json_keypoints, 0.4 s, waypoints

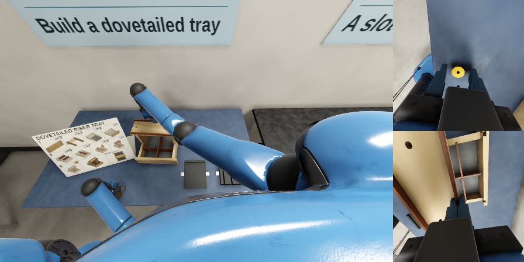R 632 68 218, -3 -8 -100, 94 -34 -1, 6. L 329 379 25, 0 1 -100, 92 -39 -1, 47. Base. Camera 96 -21 855, 51 -17 -84, -31 -95 0
{"right": {"points": [635.9, 77.5, 337.9, 619.7, 72.3, 218.5, 643.7, 63.6, 218.3]}, "left": {"points": [329.4, 377.8, 144.9, 359.8, 365.4, 24.8, 298.4, 391.7, 25.1]}, "base": [0.0, 0.0, 0.000]}

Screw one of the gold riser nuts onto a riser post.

{"right": {"points": [635.8, 78.5, 337.4, 622.1, 71.0, 218.0, 640.9, 64.2, 218.0]}, "left": {"points": [329.3, 377.7, 136.6, 359.9, 365.5, 16.5, 298.6, 391.8, 16.7]}}
